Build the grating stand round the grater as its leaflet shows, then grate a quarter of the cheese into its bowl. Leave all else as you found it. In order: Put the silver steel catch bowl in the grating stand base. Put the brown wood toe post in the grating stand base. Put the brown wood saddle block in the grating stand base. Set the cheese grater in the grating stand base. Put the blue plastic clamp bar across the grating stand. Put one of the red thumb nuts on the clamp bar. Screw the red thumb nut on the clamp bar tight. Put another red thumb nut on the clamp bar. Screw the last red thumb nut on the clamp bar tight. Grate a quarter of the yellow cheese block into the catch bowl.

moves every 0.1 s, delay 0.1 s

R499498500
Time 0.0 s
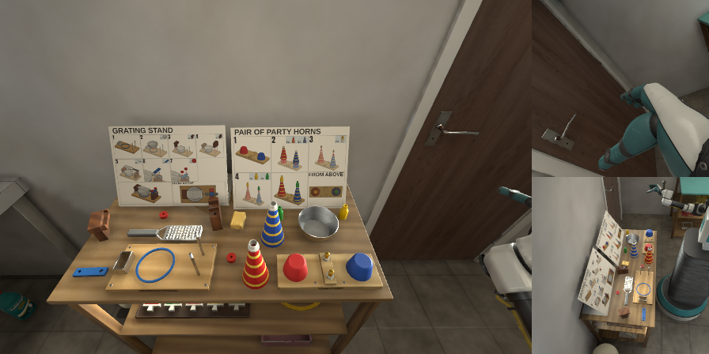C541 R652598344516525596598503483096t515488623i521606624m504606625r487607622l472604602e605618231 E510539

hold
Ri501500500r500489501l500498501
Ri502500500m501500500r500458494l502476507
Ri502500500m502500500r502437467l506446496
Rm502500500r503451448l507440468
Rl505463455
Rl501490466
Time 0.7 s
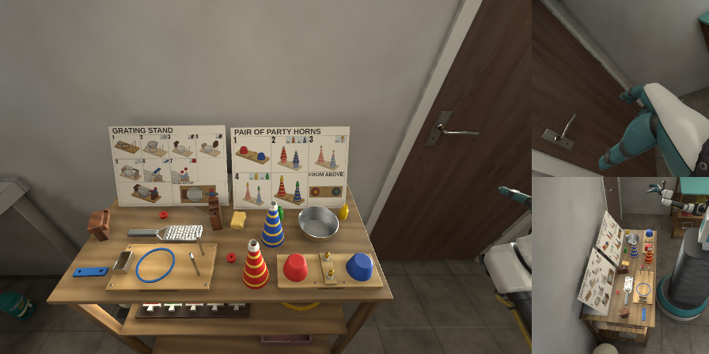C541 R652598344516525596598503482096t515488623i523605624m506606625r489542590l477549597e605618231 E510539

Rl500500486
Rr500500495l500501494
B499503503
B495510512
B489520524
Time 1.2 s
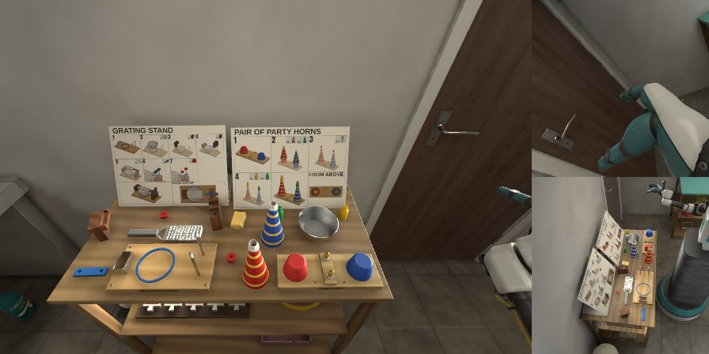C541 R652598344516525596598504482096t515488623i523606624m506606625r490540567l479539560e604618231 E510539

B484530536
B479538546
B475544554
B473548558
B471551562
